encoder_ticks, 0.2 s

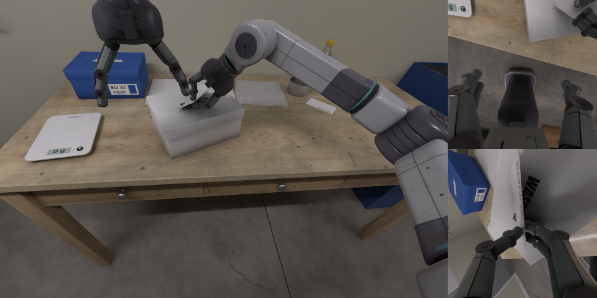R joints 100 47 -72 88 -91 66 -4, 707 -133 166, 46 43 -78, -57 -53 -63, 0, tips 0 -7 145, 12 8 146, -12 8 147. L joints 154 9 -113 84 140 -87 153, 565 -9 277, 0 0 -100, 0 -100 0, 126, tips 0 75 145, 12 -74 147, -12 -74 147. Torso joints 164. Camera 210 -31 468, 65 -27 -71, -32 -95 8
3182,2587,1234,3048,1014,2803,2005,0,0,-7,145,12,8,146,-12,8,147,3796,2156,765,3007,3642,1060,3788,126,0,75,145,12,-74,147,-12,-74,147,164

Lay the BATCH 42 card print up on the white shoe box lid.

3223,2524,1206,2971,1018,2914,1999,0,0,-9,145,12,10,146,-12,10,147,3796,2155,766,3007,3642,1059,3789,126,0,75,145,12,-74,147,-12,-74,147,164
